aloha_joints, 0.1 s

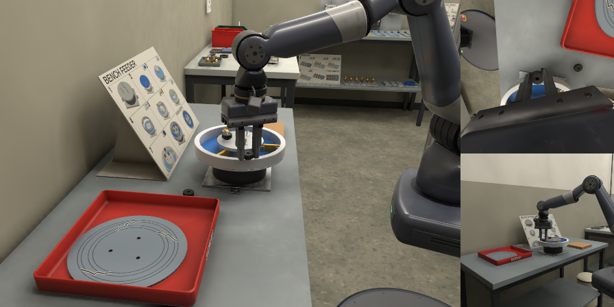R joints -33 39 66 1 76 -102, 494 291 124, -1 1 -100, 71 71 0, 24. Torso joints 455. Camera 216 1001 479, 37 -83 -42, -91 -42 1
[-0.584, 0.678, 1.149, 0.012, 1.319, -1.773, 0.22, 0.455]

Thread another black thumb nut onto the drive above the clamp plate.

[-0.492, 0.650, 1.138, 0.005, 1.355, -2.210, 0.00, 0.455]
